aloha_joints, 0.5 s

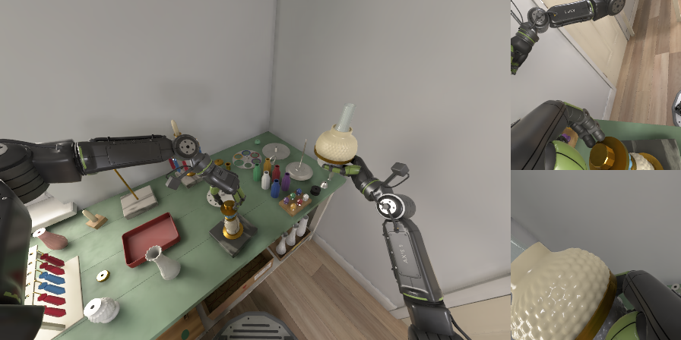R joints 8 27 7 110 -126 37 -116, 563 -253 291, 56 82 -11, 83 -56 0, 72, tips 14 5 124, 23 92 125, 5 93 125, -10 43 56, -22 41 51. L joints 98 41 -110 97 128 -53 -62, 438 94 206, -1 0 -100, 19 98 -1, 36, tips 15 -21 125, 24 -72 125, 7 -72 125, -10 -40 66, -22 -40 59. Torso joints 452. Base. Head 1 43. Camera 107 1 666, 73 1 -68, 1 -100 0
[1.703, 0.715, -1.913, 1.690, 2.234, -0.918, -1.083, 0.38, 0.015, -0.021, 0.125, 0.024, -0.072, 0.125, 0.007, -0.072, 0.125, -0.010, -0.040, 0.066, -0.022, -0.040, 0.059, 0.139, 0.464, 0.115, 1.926, -2.198, 0.642, -2.021, 0.75, 0.014, 0.005, 0.124, 0.023, 0.092, 0.125, 0.005, 0.093, 0.125, -0.010, 0.043, 0.056, -0.022, 0.041, 0.051, 0.452, 0.000, 0.000, 0.000, 0.012, 0.750]

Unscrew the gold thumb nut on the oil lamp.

[1.626, 0.376, -1.832, 1.276, 2.284, -1.635, -2.025, 0.38, 0.015, -0.021, 0.125, 0.024, -0.073, 0.125, 0.007, -0.072, 0.125, -0.010, -0.041, 0.065, -0.021, -0.040, 0.059, 0.138, 0.466, 0.117, 1.932, -2.200, 0.644, -2.017, 0.59, 0.021, 0.061, 0.107, 0.020, 0.062, 0.122, 0.006, 0.062, 0.119, -0.011, 0.042, 0.057, -0.022, 0.041, 0.051, 0.452, 0.000, 0.000, 0.000, 0.011, 0.748]
